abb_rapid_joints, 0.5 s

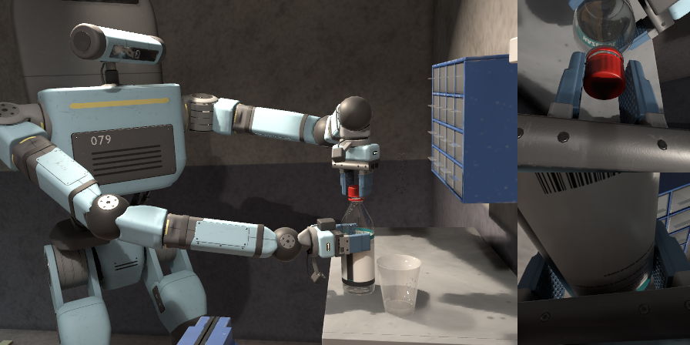R joints 59 -17 -81 40 -152 -13 -151, 682 340 1030, 43 90 0, -90 43 0, 74. L joints 74 44 -66 85 77 -102 140, 681 340 1142, 0 0 -100, -97 -23 0, 33. Torso joints 402. Camera 1451 -439 1376, -82 55 -17, 56 83 -6
T_ROB_R: MoveAbsJ [59.1,-17.4,-81.2,40.2,-152.0,-12.7,-151.2], vmax, fine, tool0;
T_ROB_R: g_MoveTo 73.7;
T_ROB_L: MoveAbsJ [74.2,43.7,-66.1,84.6,77.2,-101.5,140.4], vmax, fine, tool0;
T_ROB_L: g_MoveTo 33.4;
Set_torso [401.6];

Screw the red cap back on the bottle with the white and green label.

T_ROB_R: MoveAbsJ [59.1,-17.4,-81.3,40.1,-152.0,-12.7,-151.2], vmax, fine, tool0;
T_ROB_R: g_MoveTo 63.6;
T_ROB_L: MoveAbsJ [73.9,43.8,-66.3,84.5,77.0,-101.1,137.3], vmax, fine, tool0;
T_ROB_L: g_MoveTo 0.0;
